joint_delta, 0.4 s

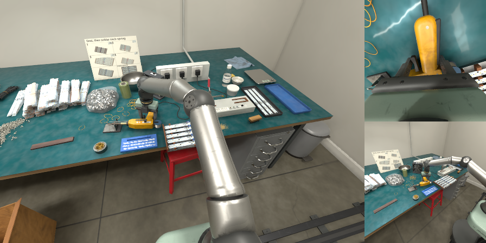R joints 4 62 43 58 -35 69 53, 700 193 22, 1 9 -100, -36 -93 -8, 70. Torso joints 376. Base. Camera 13 134 641, 70 -14 -70, -20 -98 0

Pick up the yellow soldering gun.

R505496500510501495500484 B500500500
